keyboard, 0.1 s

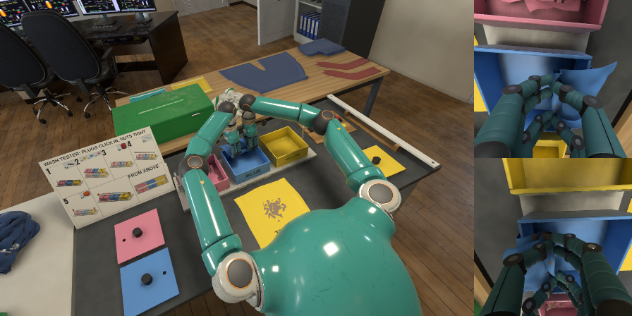R -7 762 815, -2 100 -2, 43 0 -90, 0, tips 0 -6 144, 12 5 145, -12 7 146. L -79 759 779, 2 100 1, -43 0 90, 0, tips 0 5 143, 12 -8 145, -12 -7 145. Base. Camera 850, -6 71 70, 100 9 0

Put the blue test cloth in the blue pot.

R> d2 f2 s6 k1 l1 L> d2 f2 s4 k1 l1
